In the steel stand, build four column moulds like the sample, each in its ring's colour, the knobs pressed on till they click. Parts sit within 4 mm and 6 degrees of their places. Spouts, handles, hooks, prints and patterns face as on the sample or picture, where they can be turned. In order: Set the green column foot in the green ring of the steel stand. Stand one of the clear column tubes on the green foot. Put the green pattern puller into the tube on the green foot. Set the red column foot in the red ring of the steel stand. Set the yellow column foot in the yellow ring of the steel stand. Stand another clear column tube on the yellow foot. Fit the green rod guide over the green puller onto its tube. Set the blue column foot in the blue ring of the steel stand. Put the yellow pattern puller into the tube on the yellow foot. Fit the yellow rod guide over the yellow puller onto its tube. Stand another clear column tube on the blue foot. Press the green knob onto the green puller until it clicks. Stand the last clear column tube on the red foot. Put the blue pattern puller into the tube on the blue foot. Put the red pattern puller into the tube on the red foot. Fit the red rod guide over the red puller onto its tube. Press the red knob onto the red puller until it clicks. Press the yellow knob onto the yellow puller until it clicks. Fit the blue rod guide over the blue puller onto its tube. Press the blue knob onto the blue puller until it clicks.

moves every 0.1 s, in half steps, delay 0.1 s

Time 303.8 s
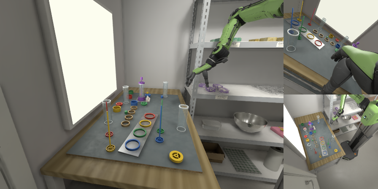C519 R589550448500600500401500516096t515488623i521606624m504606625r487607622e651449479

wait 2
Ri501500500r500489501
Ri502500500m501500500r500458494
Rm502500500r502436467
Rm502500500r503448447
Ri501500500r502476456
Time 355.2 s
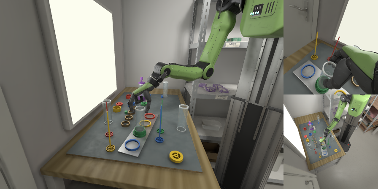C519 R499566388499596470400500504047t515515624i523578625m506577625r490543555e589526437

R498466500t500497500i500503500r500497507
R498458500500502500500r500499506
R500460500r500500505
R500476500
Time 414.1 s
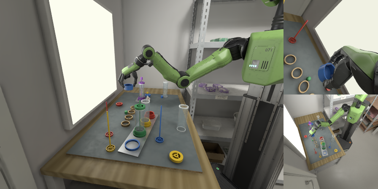C519 R479548430491596528404499472048t515515624i524577626m506577625r490543556e562542446

R500498498 B500500560
R500498498500500500500 B499500565
B499500570
R502500498 B500500574
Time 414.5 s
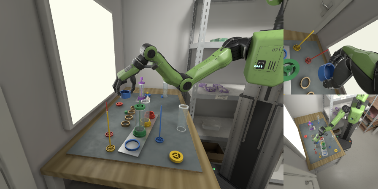C519 R481548393486596526411499454048t515515624i524577626m506577625r490543556e559542425

B500500577
B499500579
B499500581
R502498500 B500500582
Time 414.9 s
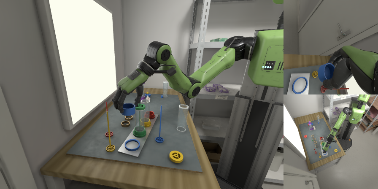C519 R492548348480596521425499434048t515515624i524577626m506577625r490543556e560542398

B500500582
B500500582
B499500581
B499500578
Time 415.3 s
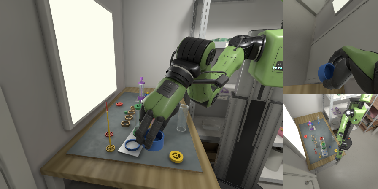C519 R515548306476596516444499417048t515515624i524577626m506577625r490543556e569542372

B499500575
Rt502518497 B500500572
B500500568
B500500563
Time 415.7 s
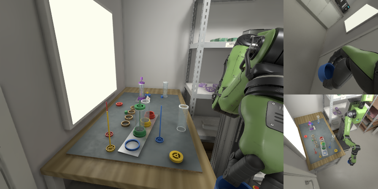C519 R544548275473596510464499407048t516515624i524578626m506577625r490543556e581542351

R500498500 B499500557
B499500551
R500498502 B500500545
B500500538
